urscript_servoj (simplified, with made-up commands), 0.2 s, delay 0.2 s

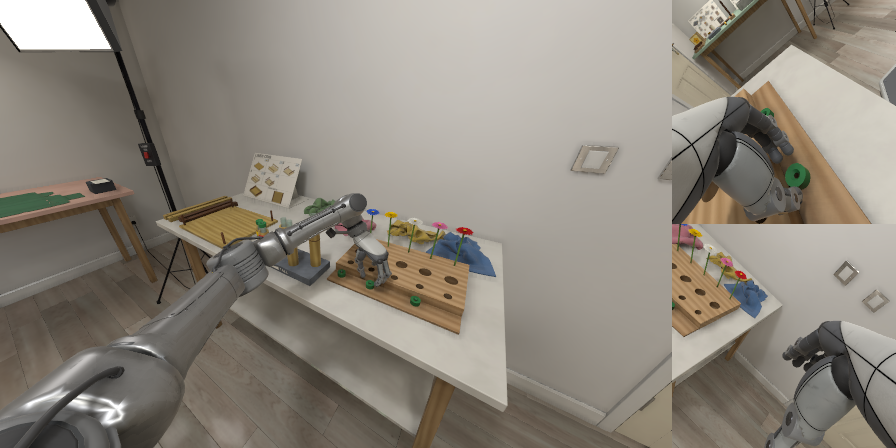R joints 13 106 31 111 -76 91 -148, 413 -382 371, 0 0 -100, 100 0 0, 104, tips 9 -10 133, 25 112 135, 7 113 135, -11 113 131. L joints 67 37 -43 73 102 -88 -61, 703 130 45, 0 0 -100, 26 96 0, 38, tips 14 -24 134, 25 -78 135, 7 -77 135, -11 -43 71. Torso joints 612. Base. Head 21 27. Camera 140 31 521, 83 32 -45, 36 -93 0
right: servoj([0.2267, 1.8504, 0.5469, 1.9368, -1.3266, 1.5890, -2.5863])
right: rq_move(0)
right: set_thumb([0.009, -0.010, 0.133])
right: set_index([0.025, 0.112, 0.135])
right: set_middle([0.007, 0.113, 0.135])
right: set_ring([-0.011, 0.113, 0.131])
left: servoj([1.1630, 0.6530, -0.7518, 1.2693, 1.7798, -1.5393, -1.0712])
left: rq_move(163)
left: set_thumb([0.014, -0.024, 0.134])
left: set_index([0.025, -0.078, 0.135])
left: set_middle([0.007, -0.077, 0.135])
left: set_ring([-0.011, -0.043, 0.071])
set_torso([0.612])
set_base([0.000, 0.000, 0.0000])
set_head([0.3644, 0.4664])

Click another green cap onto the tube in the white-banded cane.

right: servoj([0.2269, 1.8495, 0.5474, 1.9370, -1.3270, 1.5897, -2.5862])
left: servoj([1.1359, 0.6465, -0.7574, 1.2718, 1.7635, -1.5214, -1.0864])
left: rq_move(195)
left: set_thumb([0.015, -0.030, 0.135])
left: set_index([0.025, -0.069, 0.135])
left: set_middle([0.007, -0.069, 0.135])
left: set_ring([-0.011, -0.043, 0.070])
